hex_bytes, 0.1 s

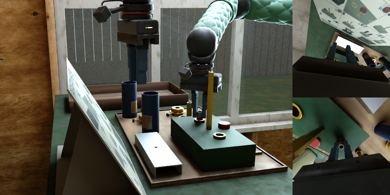R 157 293 963, 0 100 0, -90 0 45, 17. L -19 136 721, 0 100 0, -44 0 90, 29. Camera 388, 0 24 97, 100 1 0

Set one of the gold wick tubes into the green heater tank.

800800800800800800B4D800800800800800800BBB
